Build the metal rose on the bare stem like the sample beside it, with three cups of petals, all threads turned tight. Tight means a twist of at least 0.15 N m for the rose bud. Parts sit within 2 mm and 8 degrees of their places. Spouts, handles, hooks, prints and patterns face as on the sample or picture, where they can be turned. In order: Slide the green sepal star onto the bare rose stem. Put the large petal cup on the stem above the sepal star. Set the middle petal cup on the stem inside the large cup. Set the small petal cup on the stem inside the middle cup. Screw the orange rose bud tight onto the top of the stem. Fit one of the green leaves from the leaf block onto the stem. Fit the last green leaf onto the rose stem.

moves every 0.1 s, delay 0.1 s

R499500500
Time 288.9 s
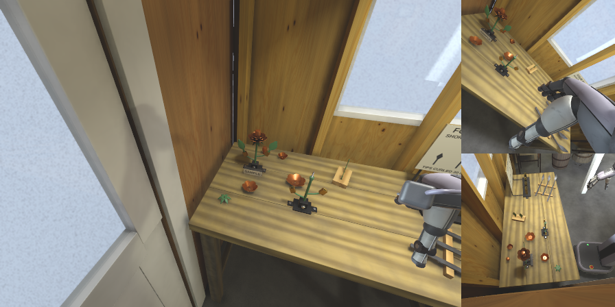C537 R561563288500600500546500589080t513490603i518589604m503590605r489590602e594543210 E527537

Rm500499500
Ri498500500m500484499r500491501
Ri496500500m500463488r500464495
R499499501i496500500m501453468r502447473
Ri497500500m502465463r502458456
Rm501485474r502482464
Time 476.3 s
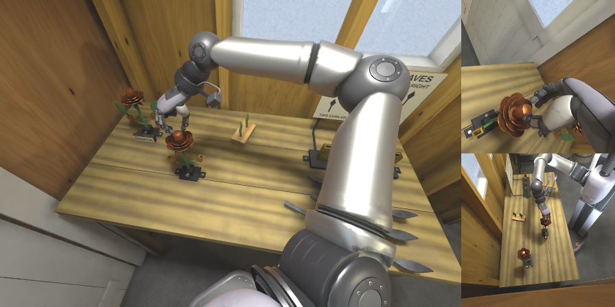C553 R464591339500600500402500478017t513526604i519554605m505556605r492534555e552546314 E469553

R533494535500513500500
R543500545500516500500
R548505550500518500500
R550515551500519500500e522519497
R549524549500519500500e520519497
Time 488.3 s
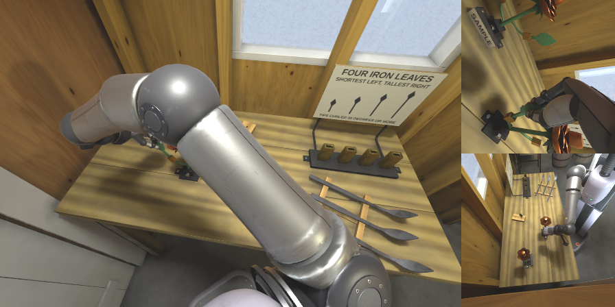C553 R444612342540592497523493597000t513532604i519542606m505544605r492536547e484538293 E469553

hold
R499500500499500497500
R498501500497500495500
R497500500
R497498500
R499498499
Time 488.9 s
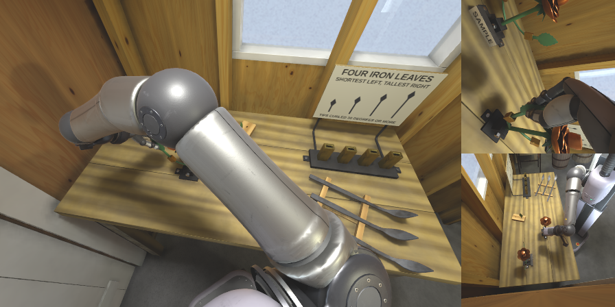C553 R444612342543590496523494597000t513532604i519542606m505544605r492536547e483540293 E469553

R501500499
R502504498
R503505499
R502505499
Re502501504
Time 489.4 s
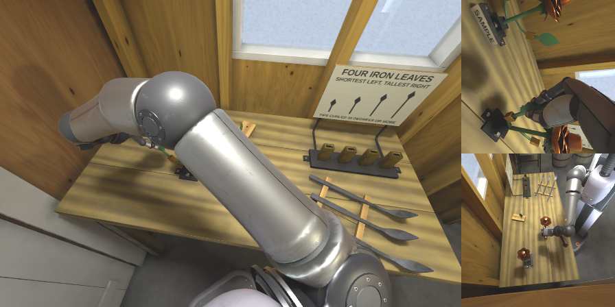C553 R444612342543590495523494597000t513532604i519542606m505544605r492536547e483541293 E469553

hold
hold
R501499499
hold
hold
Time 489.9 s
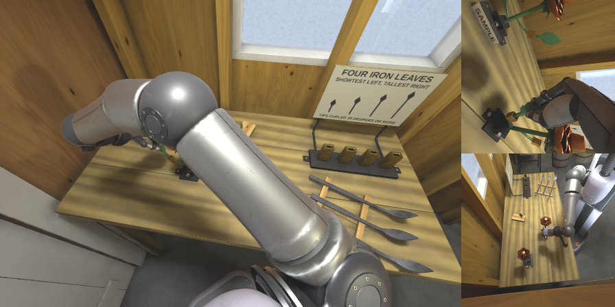C553 R444614342543590495523494597000t513532604i519542606m505544605r492536547e483541294 E469553

R501501499500499499500
R501503499500499498500
R501506499499499497500
R500506499499500496500e497510504
R500506499499500495500e497512506
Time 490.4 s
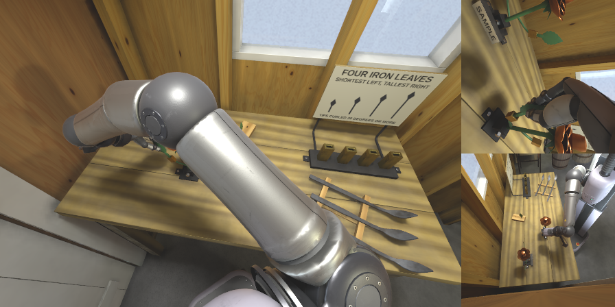C553 R445614342544590495522494597000t513532604i519542606m505544605r492536547e483542294 E469553

R500505499499500495500t502510497i500497499m500497499e498512506
Rt501503499i500499500m500499500e499508505
Rt500499500i500501500m500501500
Rt500498500i500502501m500502500
R500500499t500497500i499503501m500504500
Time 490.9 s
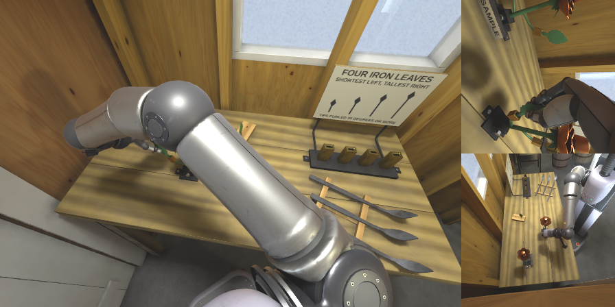C553 R445616342549587494521494598001t513531604i520543606m505545605r492536547e482545296 E469553

Rt500496500i499504500m500505500
Rt500492500i499511499m500509500r500499504
Rt500495500i500508499m500507500r500498505
Ri501509499r500498505
Ri501504499r500499504
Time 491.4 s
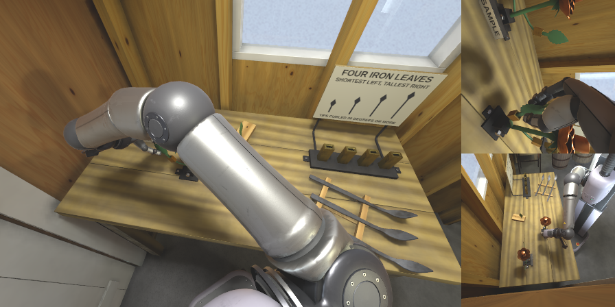C553 R445617342550587494521494598016t512524604i519552606m505554605r492534550e482546296 E469553

Rr500500503
hold
R500498499t500497500i500503500m500503500
R498494499r500500501
R495488500t500497500
R492481500
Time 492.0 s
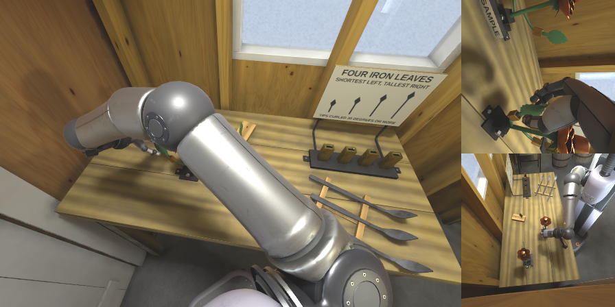C553 R445616342550587494521494598023t512521604i520558605m505557605r492534555e482546296 E469553

R489476501t500502500m500499500
R489475501t501507499i500498500m500497499r500500499
R491475502500499501500t500501500m500499500r499500500
R499477506498496502500
R509478512496492504500
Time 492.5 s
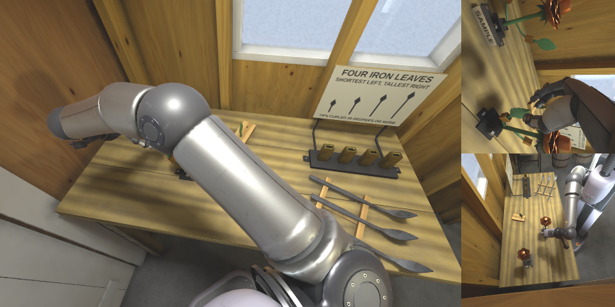C553 R441609342550587494521494598020t513524604i520557605m505556605r492534555e481545295 E469553

R522478520494487507500t500499500e537471514
R532477527492482509500r501500500e553465519
R540477531491479510500e564465521
R544479532491477511500e571470521
R547482530492477511500e575477520
